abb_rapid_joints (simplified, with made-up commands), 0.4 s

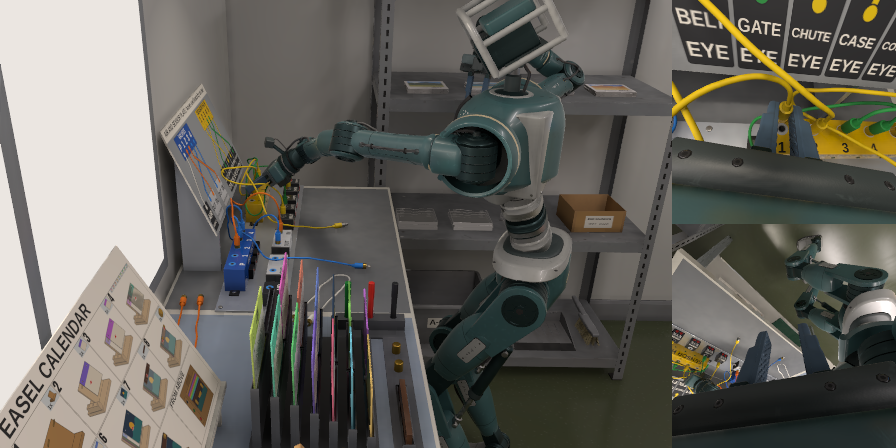R joints 76 110 -30 133 141 -107 -48, 188 -329 351, 3 28 -96, -100 3 -3, 32. L joints 89 -3 -120 47 49 -56 -87, 725 51 110, 78 23 -58, 27 -96 -2, 13. Torso joints 381. Base. Camera -242 1587 807, 38 -83 -41, -91 -42 2
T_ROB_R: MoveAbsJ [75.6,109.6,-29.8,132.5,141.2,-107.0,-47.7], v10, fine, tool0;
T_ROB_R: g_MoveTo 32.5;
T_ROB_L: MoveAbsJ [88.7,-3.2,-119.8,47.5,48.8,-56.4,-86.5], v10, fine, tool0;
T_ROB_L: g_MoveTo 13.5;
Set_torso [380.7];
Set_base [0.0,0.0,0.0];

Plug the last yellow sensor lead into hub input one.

T_ROB_L: MoveAbsJ [88.3,-3.6,-119.3,46.6,49.8,-56.2,-87.7], v20, fine, tool0;
T_ROB_L: g_MoveTo 6.8;
